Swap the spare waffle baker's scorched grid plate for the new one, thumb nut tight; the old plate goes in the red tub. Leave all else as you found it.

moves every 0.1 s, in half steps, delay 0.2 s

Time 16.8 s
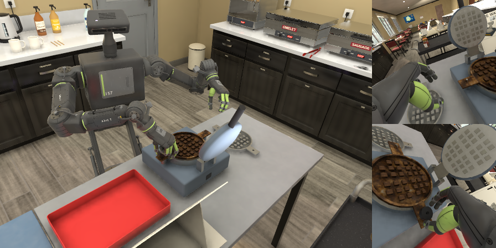C535 R484686453500600500599500483031t515522625i524569626m506569625r490540565l479539559e385655461 L541672527490590457431525568048t515484624i524422625m506422625r490460566l479461560e522689618

R498496558
R511496579
R512498593t501500500i502497499
R530500560i501487498
R552498509i500495499m501488498
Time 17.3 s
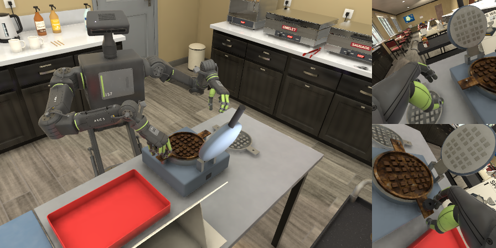C535 R479685459501600499598499481037t514524624i522581627m505572626r490540566l479539559e380655460 L541672526490590457431525568048t515484624i524422625m506422625r490460566l479461560e522689618

R530496464i501499500m500496499
R493500445i500501500m500499500
R486500439m500501500
R492500435t493501499
R471502458t491507499
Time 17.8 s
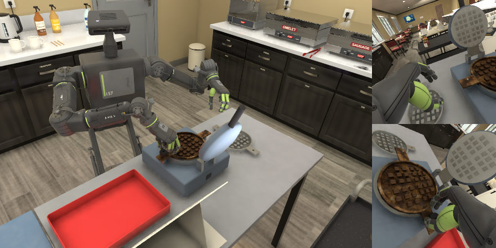C535 R485685462500600500599500484031t521523625i524569625m506568625r490540566l479539559e387655462 L541672528490590457431525568048t515484624i524422625m506422625r490460566l479461560e522689618

R442500494t497504499
R460496530t500501500
R498496558e502494500
R511498577
R508498591t501500500
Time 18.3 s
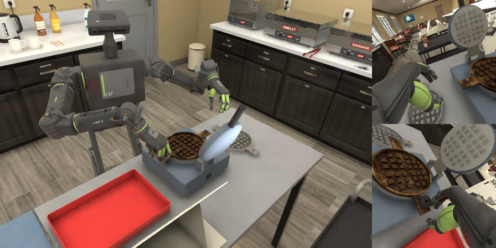C535 R477685455501600499598499482031t514525624i522571625m506569625r490540566l479539559e380656460 L541672527490590457431525568048t515484624i524422625m506422625r490460566l479461560e522689618

R527500554i501488499
R550498503i501496500m501489498
R530498464i500499500
R495500448i500501500m500499500
R488500441m500501500
